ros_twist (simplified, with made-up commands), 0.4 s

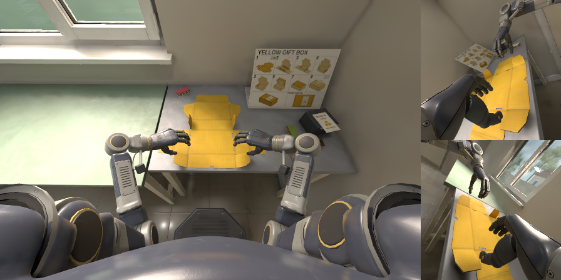R 405 -143 87, 18 32 -93, 44 82 37, 55, tips 18 16 124, 21 85 126, 4 86 125, -12 86 122, -26 83 111. L 407 128 87, 17 -33 -93, -43 82 -37, 55, tips 19 -15 124, 21 -85 126, 4 -86 125, -12 -86 122, -26 -82 111. Base. Head 0 58. Camera 101 0 645, 53 0 -85, 0 -100 0

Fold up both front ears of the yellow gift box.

right_twist: {linear: {x: -0.001, y: -0.050, z: -0.119}, angular: {x: 0.00, y: 0.00, z: 0.00}}
right_gripper: {position: 0.061}
right_thumb: {thumb_x: -0.009, thumb_y: -0.020, thumb_z: 0.000}
right_index: {index_x: 0.000, index_y: 0.000, index_z: 0.000}
right_middle: {middle_x: 0.000, middle_y: 0.000, middle_z: 0.000}
right_ring: {ring_x: 0.000, ring_y: 0.000, ring_z: 0.000}
right_little: {little_x: 0.002, little_y: -0.007, little_z: -0.001}
left_twist: {linear: {x: 0.000, y: 0.052, z: -0.119}, angular: {x: 0.00, y: 0.00, z: 0.00}}
left_gripper: {position: 0.062}
left_thumb: {thumb_x: -0.012, thumb_y: 0.019, thumb_z: 0.000}
left_index: {index_x: 0.000, index_y: 0.000, index_z: 0.000}
left_middle: {middle_x: 0.000, middle_y: 0.000, middle_z: 0.000}
left_ring: {ring_x: 0.000, ring_y: 0.000, ring_z: 0.000}
left_little: {little_x: 0.002, little_y: 0.005, little_z: 0.000}
cmd_vel: {linear: {x: 0.000, y: 0.000}, angular: {z: 0.000}}
head: {pan: 0.00, tilt: 0.00}
